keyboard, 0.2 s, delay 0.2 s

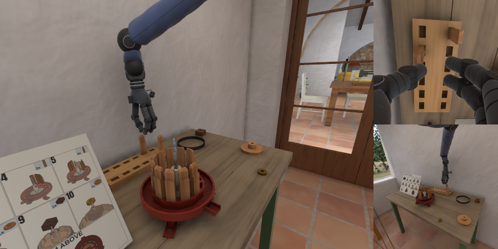R -201 255 741, 4 100 -4, 76 -5 -65, 26, tips 0 -25 177, 15 24 178, -15 23 178. Base. Camera 418, -1 31 95, 100 5 0

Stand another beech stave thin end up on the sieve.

> a3 f2 w3 x1
